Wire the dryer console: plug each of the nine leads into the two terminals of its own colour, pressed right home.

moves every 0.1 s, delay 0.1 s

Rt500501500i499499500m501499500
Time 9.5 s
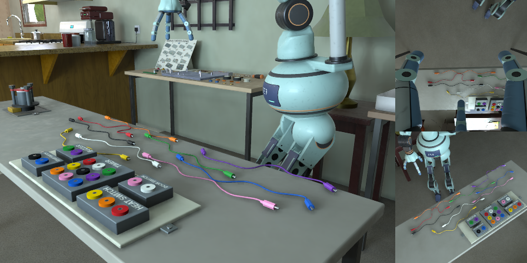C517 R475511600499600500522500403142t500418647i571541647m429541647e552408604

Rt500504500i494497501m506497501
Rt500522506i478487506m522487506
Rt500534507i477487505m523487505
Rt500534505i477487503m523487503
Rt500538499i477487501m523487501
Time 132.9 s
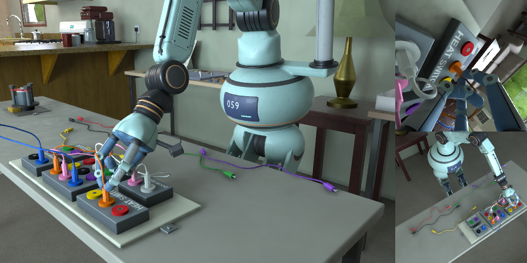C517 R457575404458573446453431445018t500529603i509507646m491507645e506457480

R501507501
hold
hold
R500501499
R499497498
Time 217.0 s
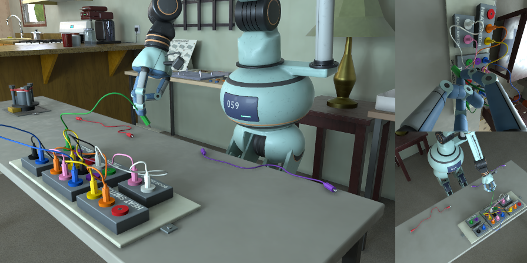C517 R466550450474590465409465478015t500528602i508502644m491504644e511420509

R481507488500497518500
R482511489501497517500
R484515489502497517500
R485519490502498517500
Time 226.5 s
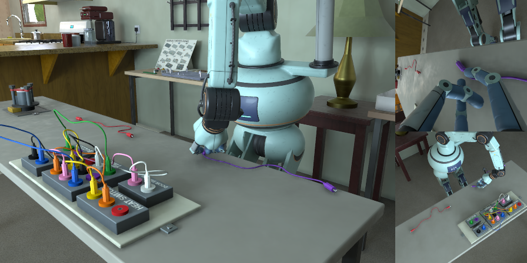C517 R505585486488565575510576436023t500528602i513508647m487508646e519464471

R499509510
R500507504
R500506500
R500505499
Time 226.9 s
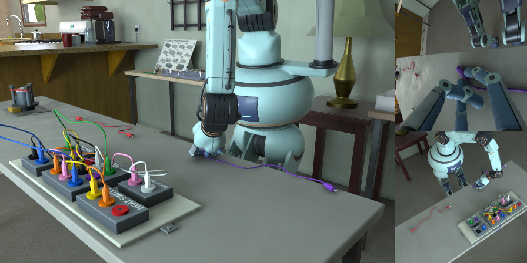C517 R505588489488565575510576436023t500528602i513508647m487508646e518466471

R500503499
Ri500502500m499501501
Ri500504500m499503501
Ri500506500m499505502
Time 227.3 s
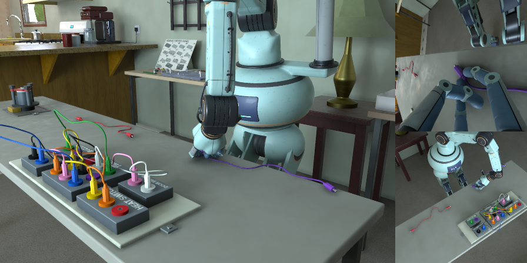C517 R505589489488565575510576436022t500528602i513506646m487506646e518466471

Ri491499498m509499499
Ri480492488m519492490
Ri480492487
Ri480492486
Ri480494486
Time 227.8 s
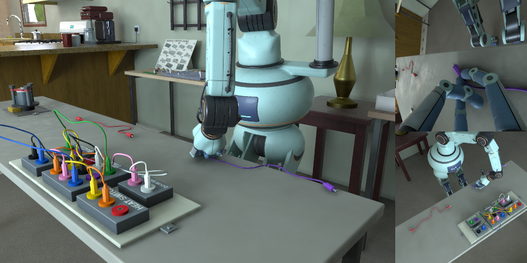C517 R505589489488565575510576436015t500528602i508502643m491501644e518466471

Ri479496486
Ri479498486
hold
hold
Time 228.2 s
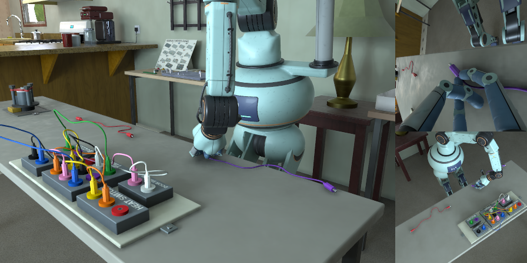C517 R505589489488565575510576436014t500528602i507501642m490500644e518466471

hold
hold
R498485500496502501500
R496469499492504501500
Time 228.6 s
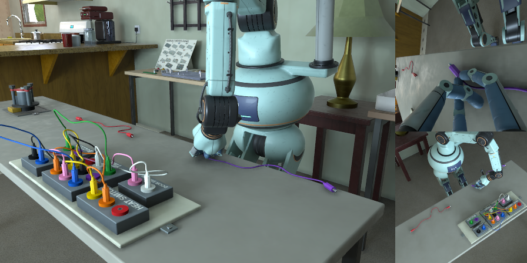C517 R505588489488565575510576435014t500528602i506502642m490500644e518463472

R494462500488506501500
R492462501485508502500
R489463500483509503500
R486465500484509503500
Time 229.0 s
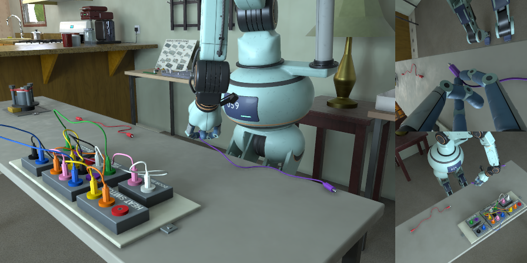C517 R501570488493581558499558419014t500528602i506502642m490500644e516440485

R481468499484509504500
R477472499484508504500
R473475499485508504500
R470479499485509505500
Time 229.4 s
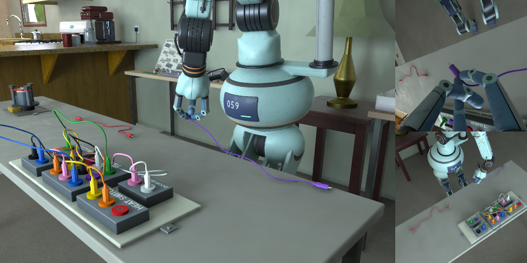C517 R493559487494591540487539409014t500528602i506502642m490500644e515424500

R467485499484509506500
R465488499484509507500
R465491498485508507500
R464493498485508507500
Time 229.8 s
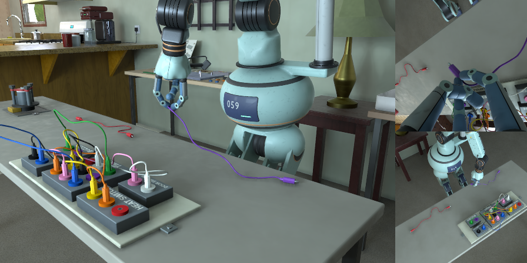C517 R478553486490598519471516405014t500528602i506502642m490500644e513417511

R464494498485509508500
R464494499485509509500
R465494499485508509500
R466494498485508509500
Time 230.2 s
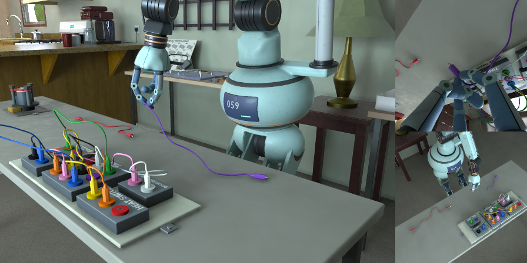C517 R460550485478597497458487410014t500528602i506502642m490500644e510416518

R465494498485508509500
R464495498485508508500
R464497498485507508500
R464499497484507508500
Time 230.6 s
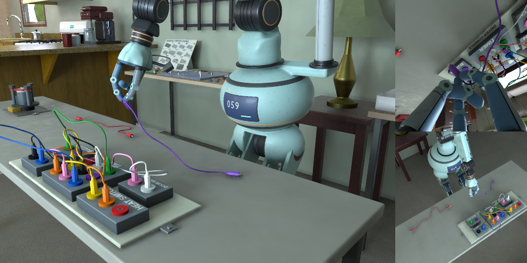C517 R445548484464591479451462421014t500528602i506502642m490500644e505417521

R464503496484506506500
R464508495484505505500
R467515492484505504500
R469522490484505504500
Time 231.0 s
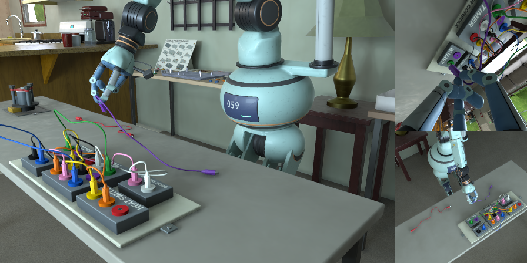C517 R431550481456582463449444435014t500528602i506502642m490500644e495424522

R474530488486504504500
R478536487489503503500
R484533488493502502500
R490526491
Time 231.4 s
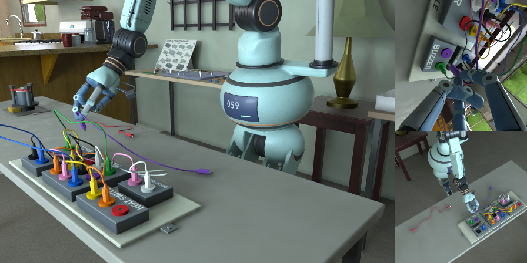C517 R420563476451572452448431450014t500528602i506502642m489500644e482439518

R496514495
hold
hold
hold
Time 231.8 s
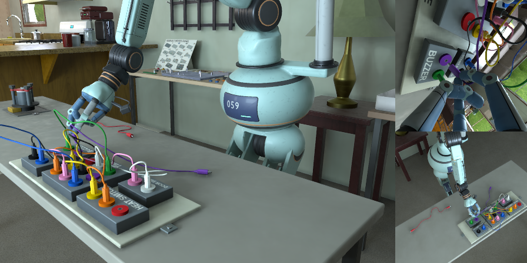C517 R418568474450571451448430451014t500528602i506502642m490500644e481443517

hold
hold
R501503501497499504500
R502506501495497509500
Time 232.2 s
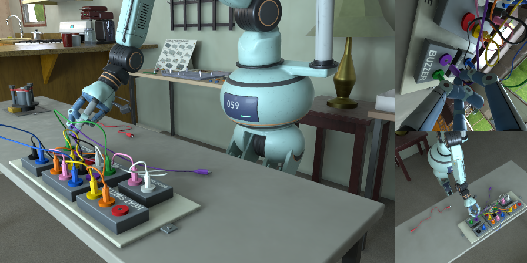C517 R418568474449570450449429451014t500528602i506502642m490500644e480444517

R502507502494497511500
R502506502494498510500
R502507502497498506500
R501507501499499502500
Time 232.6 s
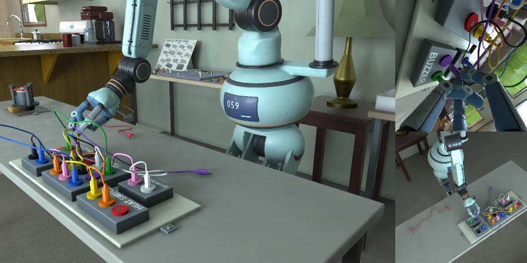C517 R419570474442559443462419455014t500528602i506502642m489500644e476450516

R500505500
R500505500
R501506500
R501507501
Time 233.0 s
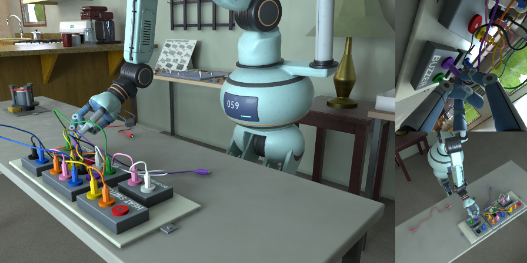C517 R419572475442557442463418456015t500528602i505504642m489501645e475452516

hold
R501506500m518494490
R501505500i482492486
Ri483492487
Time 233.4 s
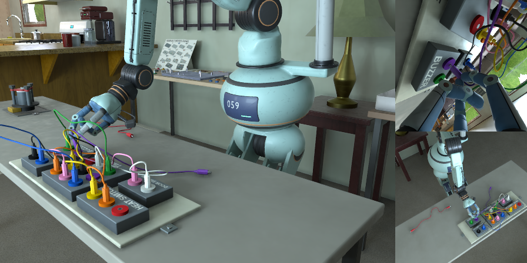C517 R419573475442557442463418456017t500528602i504506642m488504646e475452516

hold
R501502499t500500499
R501501499
R500501499
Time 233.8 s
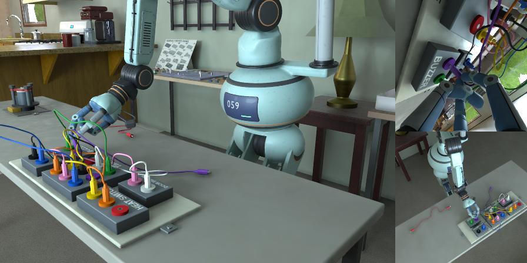C517 R419572475442557442463418456016t500528602i505505642m488503645e475452516

hold
hold
hold
R501500500
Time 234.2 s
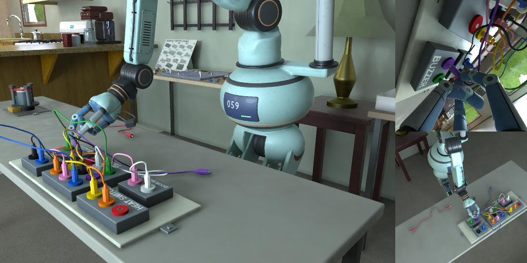C517 R419572474442557442463418456015t500528601i505504642m488502645e475452516

R500497500
R500496500
R500495500
R500496499
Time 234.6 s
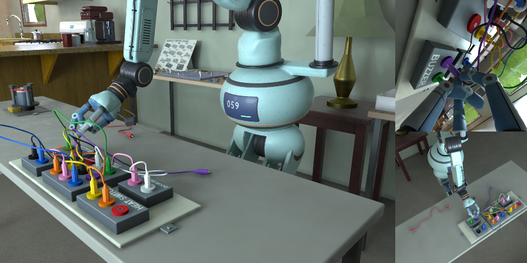C517 R419571474442558443463419455014t500528601i505502641m489499644e476450516

hold
hold
hold
R500501501498499505500
R501502501496498510500
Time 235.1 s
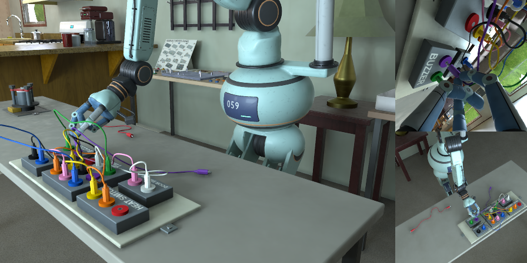C517 R419570474442557442464418456014t500528601i505502641m489499644e476451516

R502502501495497511500
R501502500496497510500
R501504500498499507500
R500506500499500503500
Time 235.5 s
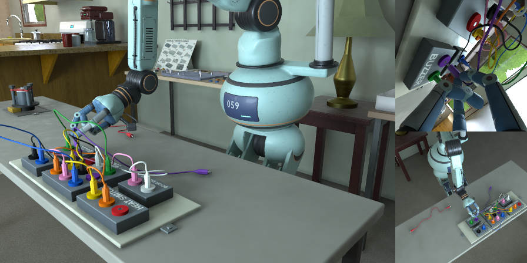C517 R419571474436544437479411460014t500528601i505502641m489499644e473458516

R500506500
R500505501
R500506501
R500506501
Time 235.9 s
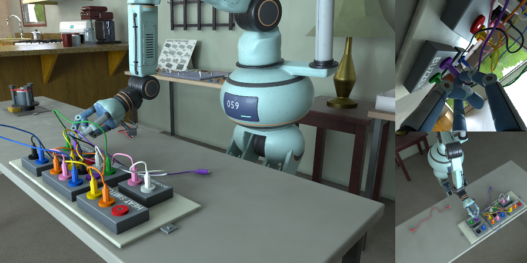C517 R419573474436543437479411460014t500528601i505502641m489499644e472460516

hold
hold
hold
R501504500
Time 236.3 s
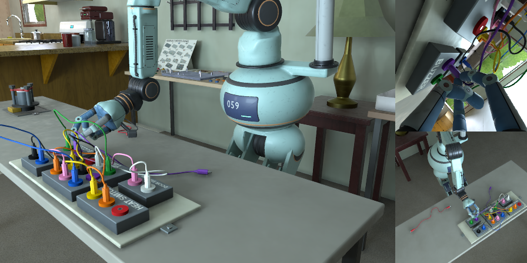C517 R419574475436543437479411460014t500528601i505503641m488500644e472461516

R501506499
R501506499
R502506500
R502507501
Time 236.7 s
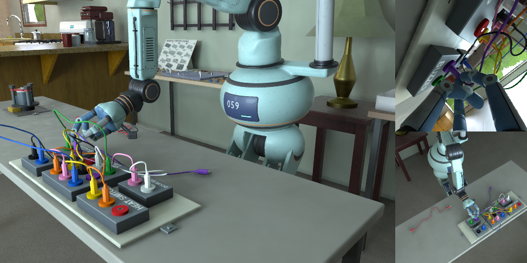C517 R420575474435543437480410460015t500528601i504504642m488502645e471462515

R502507500
R502507500
hold
hold
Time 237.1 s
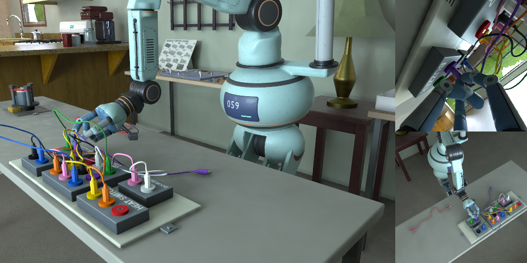C517 R420575475435542437480410461017t500528601i504507642m487504645e471463515

hold
R500501499
R499497498
R500497498
hold
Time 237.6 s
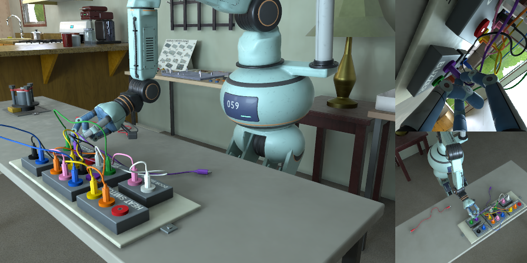C517 R420574474436543437479411460014t500528601i504503641m488500645e472461515

hold
hold
Ri513507503m492505500
Ri512507502m491505499
Rt500500501i511507501m491505498
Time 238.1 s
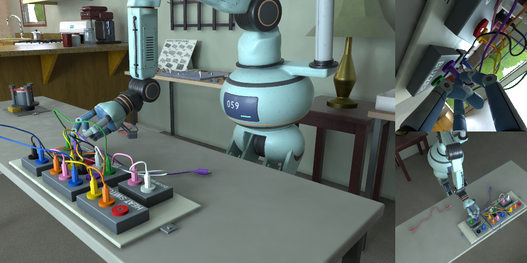C517 R420575474436544437479411460022t500528601i510506642m484503644e472461515

Ri508505502m494504500
Ri501500503m502502502
Ri499499503m506502503
Ri497498502
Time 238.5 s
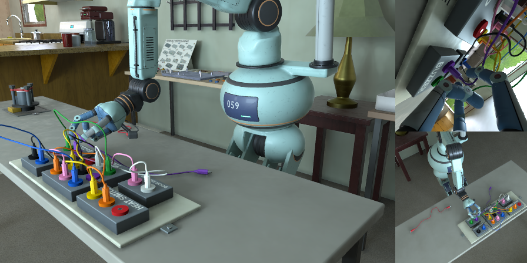C517 R420574474436544437479411460030t500528602i516510645m480507645e472461515

Rm505500501
hold
Rm502500500
hold
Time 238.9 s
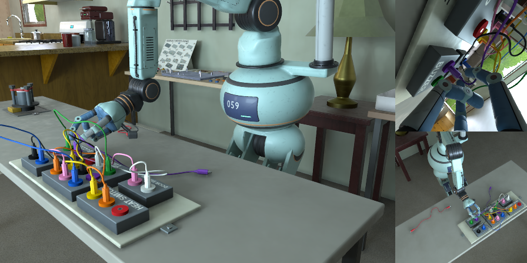C517 R420574474436543437479411460025t500528602i514508646m485508647e472461515

R500500500
R501498501i500499501
R508491508
R516482516500500499500
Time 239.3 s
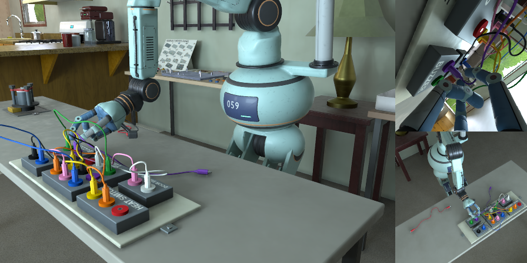C517 R420574475436544437479411460025t500528602i514508647m485507647e472459516

R523476519502502496500
R527475518505504493500m501500500
R525480512507506490500
R521487507508508488500
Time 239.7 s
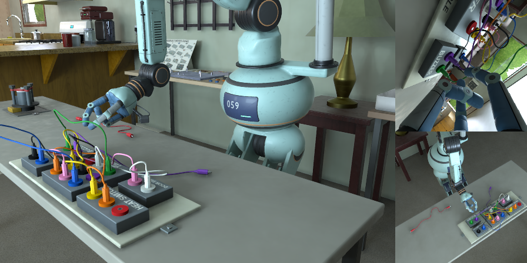C517 R431564482437551442471415457024t500528602i514507647m486508646e480443518

R519492502508509487500
R520494500508509486500
R520496497507509486500
R520498495507509485500
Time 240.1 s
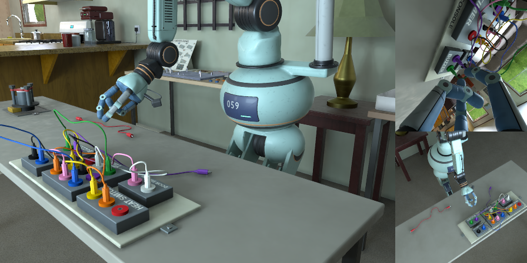C517 R440561483443571458447429453024t500528602i514507647m487508646e491431516

R519500493506509485500
R518501492505509485500
R517502491504509485500
R516503490504508485500
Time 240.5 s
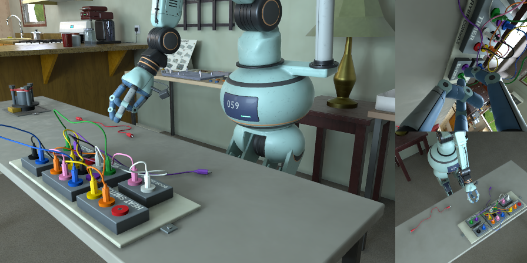C517 R448562481454583470429445457024t500528602i514507647m487508646e498426513

R515504489503508484500
R515506489503508484500
R514506489504508484500
R514506489504509484500
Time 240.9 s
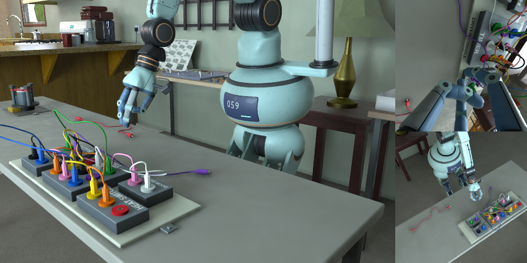C517 R456564476474594480412468466024t500528602i514507647m487508646e500426511

R515505488504509484500
R515505487505509484500
R515506488505508484500
R515507489505508484500
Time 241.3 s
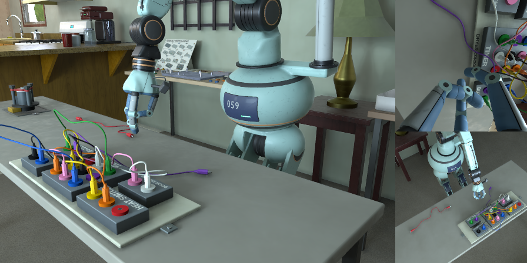C517 R462567472492599488404489476024t500528602i514507647m487508646e499430507

R515507489504508484500
R514507489503508484500
R514507489503508483500
R514507489503507483500
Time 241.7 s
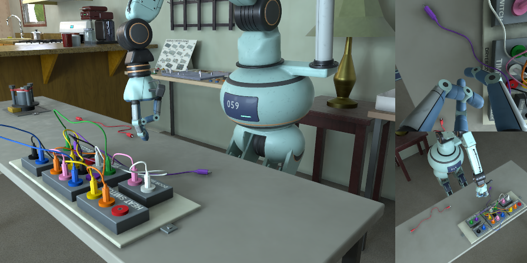C517 R470570466518598494402518489024t500528602i514507647m487508646e495437503

R514508490503507483500
R514508490502506483500
R513509491502506483500
R513509491501505482500
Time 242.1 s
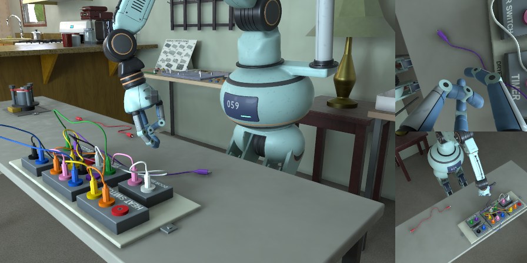C517 R476573462539592495408539498024t500528602i514507647m487508646e490447500

R514510492501505482500
R514511493501504482500
R513512493501504482500
R513513494500503483500
